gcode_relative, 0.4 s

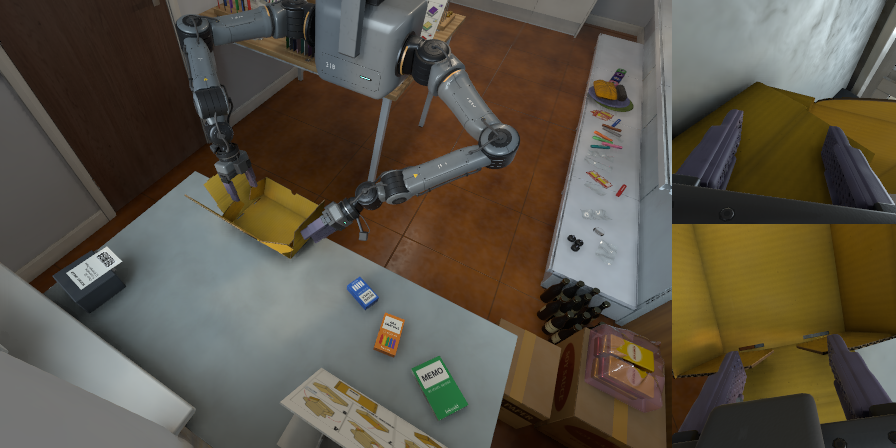R 545 -115 864, 5 31 -95, 100 -6 3, 72. L 579 164 861, 67 -51 -54, 56 -11 82, 68. Base. Camera 1094 488 1705, -55 -27 -79, -50 86 6

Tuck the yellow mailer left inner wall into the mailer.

T1 G91 G1 X-2.0 Y0.2 Z-10.7 A0.3 B-0.2 C-0.1 S30.9
T2 G91 G1 X-2.6 Y-27.0 Z4.3 A21.8 B-4.7 C-4.3 S64.6
